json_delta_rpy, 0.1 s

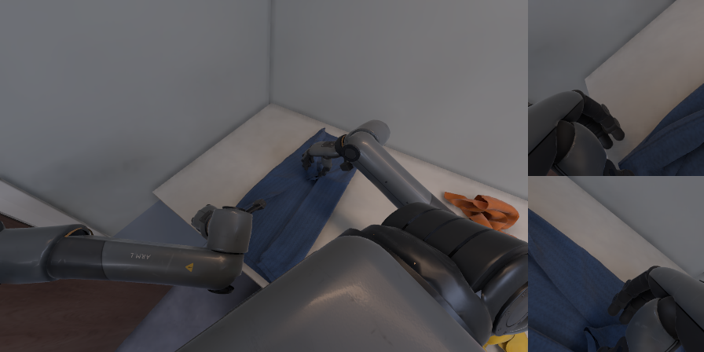R 377 -410 862, 0 -1 -100, 96 29 0, 38, tips 17 19 123, 26 74 124, 6 74 124, -15 74 121. L 359 -33 845, 0 0 -100, -94 -35 -1, 36, tips 17 -21 123, 26 -73 125, 6 -73 124, -15 -73 121. Base. Head -31 52. Camera 115 -39 1350, 53 -32 -78, -52 -85 0

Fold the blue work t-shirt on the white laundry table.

{"right": {"position": {"x": -0.6, "y": 0.4, "z": -6.8}}, "left": {"position": {"x": 0.3, "y": 0.0, "z": -4.1}}}
